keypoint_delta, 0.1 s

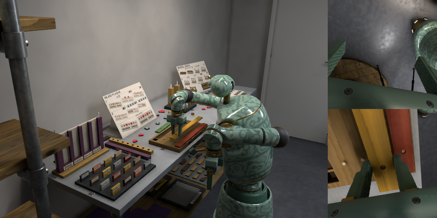R 79 750 1592, 1 100 1, 85 0 -53, 34. L 207 716 1062, 0 100 0, 28 0 96, 110. Base. Camera 839, 0 35 94, 100 0 0

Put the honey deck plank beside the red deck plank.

R492515503520501489503497499 L500500501500500498500500498 B500500500
